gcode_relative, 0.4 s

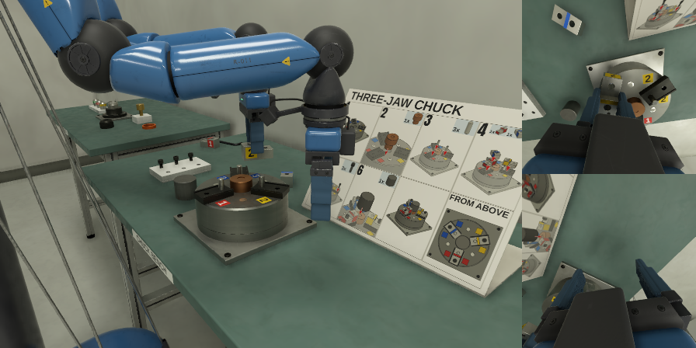R 524 -334 142, 0 0 -100, -47 -88 0, 94. L 494 -44 155, 0 1 -100, -6 -100 -1, 32. Base. Camera 276 -839 398, 26 90 -35, 96 -29 -3

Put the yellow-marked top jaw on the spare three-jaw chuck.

T2 G91 G1 X-7.5 Y-90.9 Z0.8 A0.1 B0.0 C-31.0 S16.3
